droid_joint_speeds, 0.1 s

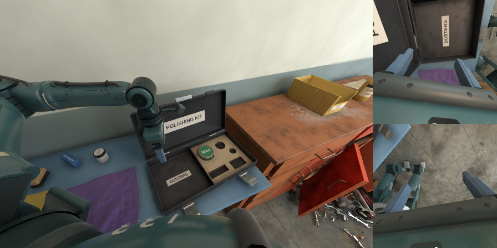R joints 111 76 -87 123 108 -107 35, 334 -320 292, 0 0 -100, 26 -97 0, 110. L joints 92 63 -91 130 90 -84 6, 355 208 170, 5 -9 -99, -88 -48 0, 87. Torso joints 437. Base. Head 20 41. Camera 109 29 533, 71 26 -66, 35 -94 0

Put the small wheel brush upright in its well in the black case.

[-0.01, 0.00, 0.00, -0.01, -0.01, 0.00, -0.01, 0.00, 0.01, 0.86, 0.07, 0.32, 0.17, -0.20, -0.50, 0.21, 0.000, 0.000, 0.000, 0.00, 0.00, 0.00]
